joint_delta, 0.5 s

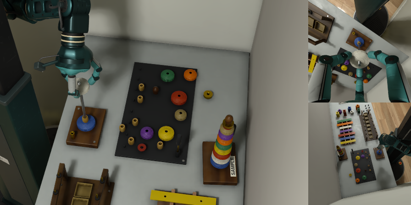R joints 95 -14 136 -35 -99 -130, 1 -217 221, 1 1 -100, 92 38 2, 48, tips 0 -32 152, 28 16 153, -29 17 152. Torso joints 830. Base. Camera -667 -820 1332, 52 28 -81, 49 -87 1

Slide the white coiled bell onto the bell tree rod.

R667555366695504419485t500507498i490494497m510494497 B500500500
